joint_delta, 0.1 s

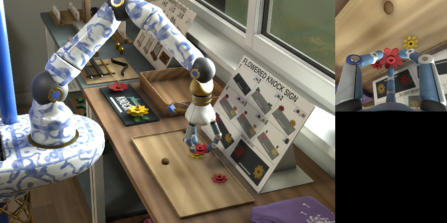R joints -11 42 -56 101 40 59 -87, 467 -231 82, 0 -1 -100, 90 44 0, 45, tips 0 -29 145, 26 13 146, -29 16 146. Torso joints 474. Base. Camera -149 -1531 930, 32 83 -46, 93 -36 2

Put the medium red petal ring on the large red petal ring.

R401455477567480480563485t500501500i496499499m505498499 B500500500
